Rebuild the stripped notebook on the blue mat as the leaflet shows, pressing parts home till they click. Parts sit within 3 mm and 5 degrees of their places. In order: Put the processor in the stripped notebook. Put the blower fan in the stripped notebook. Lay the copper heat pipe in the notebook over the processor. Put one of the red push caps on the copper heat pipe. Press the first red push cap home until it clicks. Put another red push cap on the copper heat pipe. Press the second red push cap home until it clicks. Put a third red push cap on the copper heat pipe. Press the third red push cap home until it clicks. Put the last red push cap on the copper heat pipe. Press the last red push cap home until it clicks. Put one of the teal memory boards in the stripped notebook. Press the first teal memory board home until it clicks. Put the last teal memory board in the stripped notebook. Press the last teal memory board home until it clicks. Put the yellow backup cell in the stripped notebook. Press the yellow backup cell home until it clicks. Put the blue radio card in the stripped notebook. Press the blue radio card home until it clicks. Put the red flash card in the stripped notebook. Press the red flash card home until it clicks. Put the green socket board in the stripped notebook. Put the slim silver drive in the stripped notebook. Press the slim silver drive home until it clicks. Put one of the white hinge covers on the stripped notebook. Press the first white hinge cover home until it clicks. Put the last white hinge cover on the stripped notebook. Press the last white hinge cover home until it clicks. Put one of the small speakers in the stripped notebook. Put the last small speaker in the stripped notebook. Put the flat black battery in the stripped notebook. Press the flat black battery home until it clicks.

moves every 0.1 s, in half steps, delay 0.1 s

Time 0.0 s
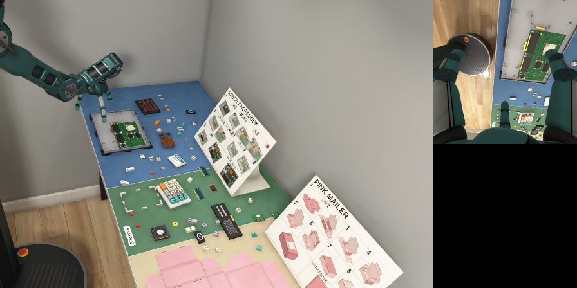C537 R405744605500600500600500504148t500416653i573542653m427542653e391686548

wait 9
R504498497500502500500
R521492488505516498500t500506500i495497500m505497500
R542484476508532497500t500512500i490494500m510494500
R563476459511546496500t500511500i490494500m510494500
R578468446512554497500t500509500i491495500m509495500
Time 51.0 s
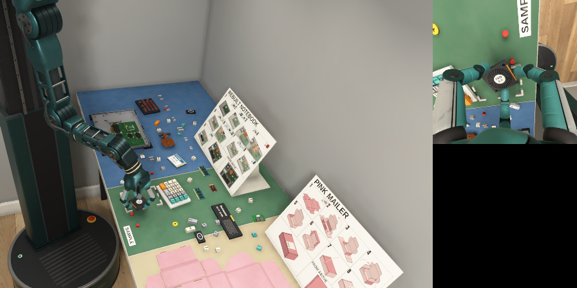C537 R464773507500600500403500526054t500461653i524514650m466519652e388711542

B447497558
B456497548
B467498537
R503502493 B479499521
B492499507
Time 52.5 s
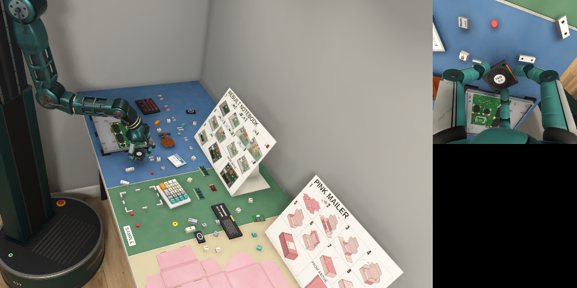C537 R455772573500600500402500480054t500461653i524514650m466519652e372711572

B500499580
B501499582
B501499583
R500500500 B501499584
B500499582
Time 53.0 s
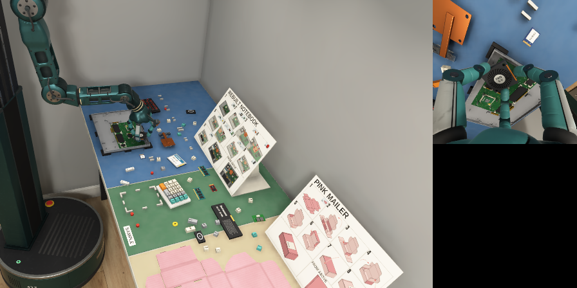C537 R451772606500600500412500453054t500461653i524514650m466519652e372711581

B500499577
B501499573
B501499568
R501500498 B501499562
B500499554
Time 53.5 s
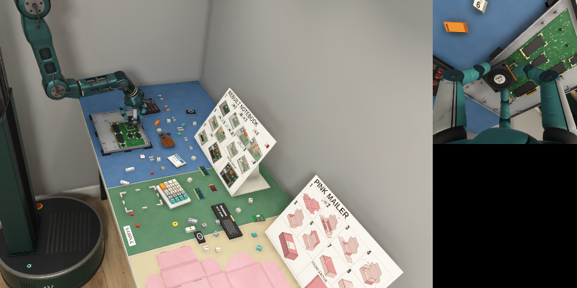C537 R439772635500600500429500430054t500461653i524514650m466519652e370711589

R501500498 B501499545
B501499536
B501499527
R501500499 B500499518
hold
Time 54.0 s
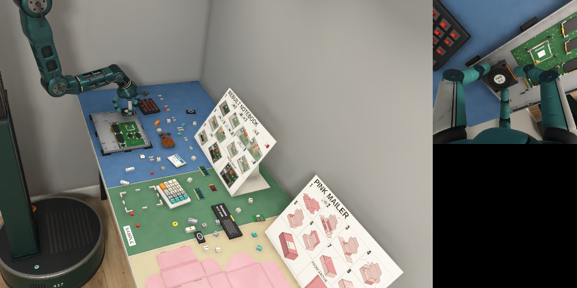C537 R429772650500600500441500420054t500461653i524514650m466519652e368711593

hold
hold
hold
hold
R500500500
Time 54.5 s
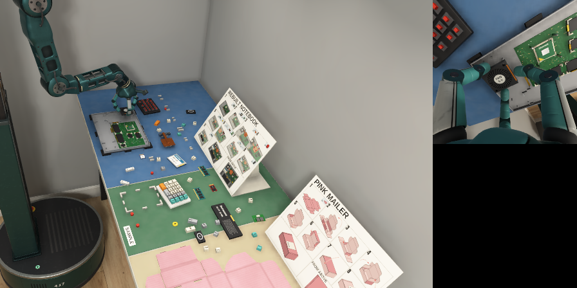C537 R429772651500600500442500419054t500461653i524514650m466519652e368711593

hold
hold
R499506501 B500500500
R499510501500502500500
R499514501
R500514503
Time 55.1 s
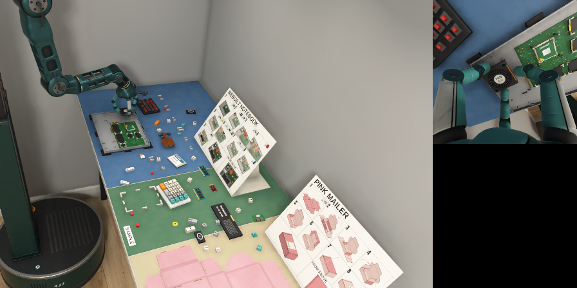C537 R428774651500600500441500419054t500461653i524514650m466519652e368711593

R500512500
R500508500
R500506500
R500504500
hold
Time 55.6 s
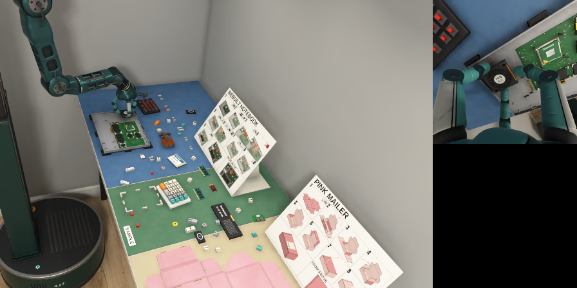C537 R428776651500600500441500419054t500461653i524514650m466519652e368711594

hold
R503500500
R503500500501498501500
R501502501
R499504501
R497504500
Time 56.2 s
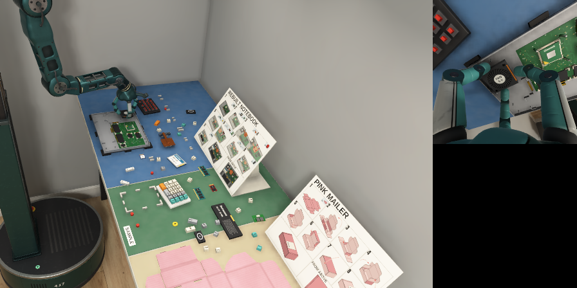C537 R429777651500600500441500419054t500461653i524514650m466519652e369711594

R497502500
R497504500
R500506500
R500506500
R503506500
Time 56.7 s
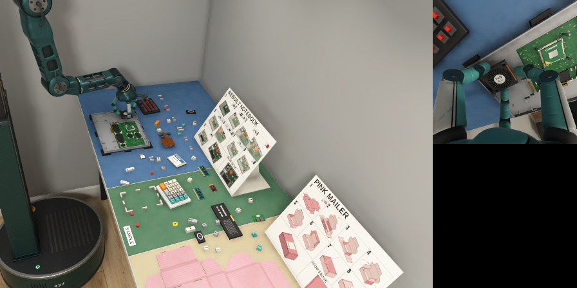C537 R428778651500600500442500419054t500461653i524514650m466519652e369711594

hold
R500500500
hold
hold
Rt500506498m508496498
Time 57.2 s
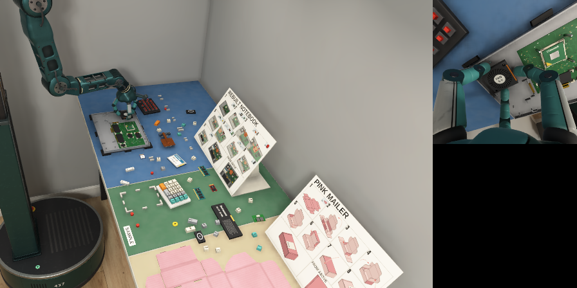C537 R428779651500600500441500419054t500461653i524514650m466520652e369711594

Rt500502500m503498500
Rt500499500m499500500
Rt500499500i501501500m499501500
Rt500498500i502501500m498501500
Rt500498500i503502500m498501500
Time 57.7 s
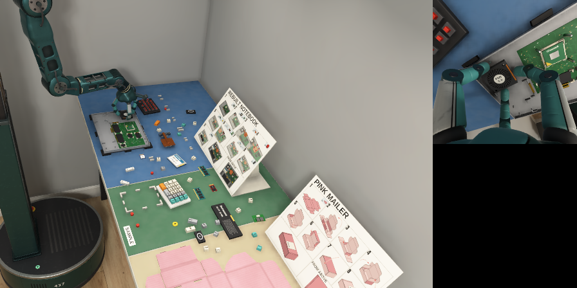C537 R428779651500600500442500419056t500459653i524514650m465520652e369711594

Rt500496500i507504501m496502500
Rt500498500i511506502m498501500
Ri510506502
hold
Ri504502501
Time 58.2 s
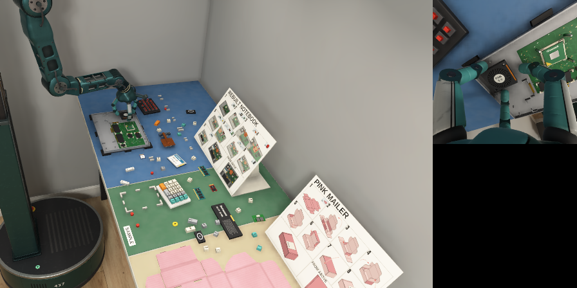C537 R428779651500600500442500419068t500456653i534520652m462522652e369711594

hold
hold
R500498500
R500492500
R500480500
R500470500
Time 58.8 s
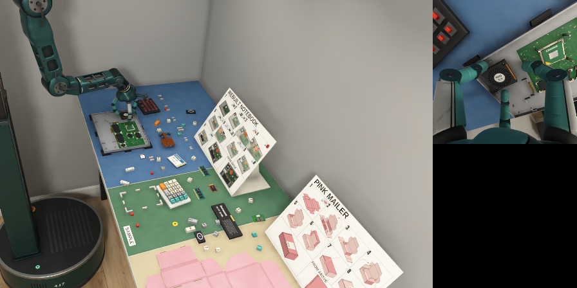C537 R428778651500600500442500419071t500456653i537522653m462522652e369711594

R500476500
hold
R500500500499500501500
hold
hold
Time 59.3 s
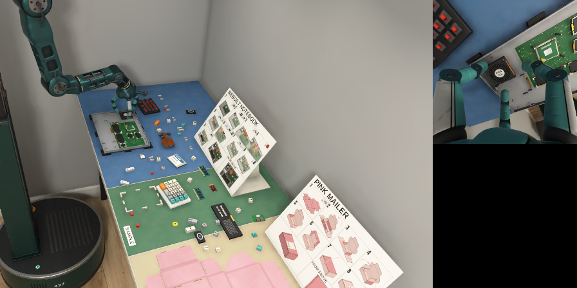C537 R428774651499600500442500419071t500456653i537522653m462522652e368711594

R507482510500494500500t500498500i503502500m498501500
R516464521500486500500
R532454538500476500500i502501500
R547454555500466500500
R553452565500462500500
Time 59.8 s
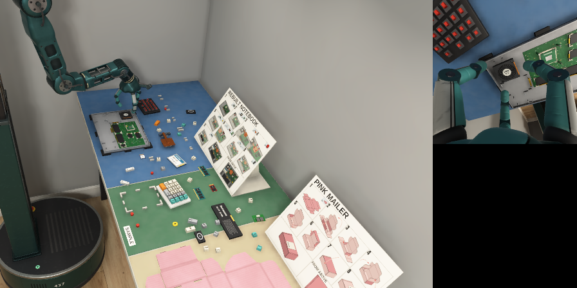C537 R433767657500600500452500412075t500454653i540523653m460523652e373710597

R556452568500460500500
R553452565500460500500
R548456559501464499500
R536464546501472499500
R525476531500482500500
